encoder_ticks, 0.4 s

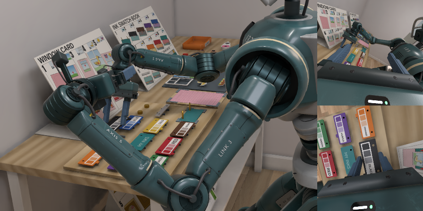R joints 62 5 -51 71 -114 90 -39, 529 58 78, 0 45 -89, 100 2 1, 48. L joints 27 45 21 96 -48 100 -25, 390 317 311, 8 -99 -7, -94 -10 33, 110. Torso joints 330. Base. Camera -123 1216 652, 37 -85 -37, -92 -38 -5
2752,2102,1473,2860,753,3073,1603,48,2354,2563,2291,3139,1502,3190,1761,110,330,0,0,2048

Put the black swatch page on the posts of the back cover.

2673,2252,1529,3106,797,3146,1664,42,2355,2564,2290,3139,1502,3190,1762,110,329,0,0,2048
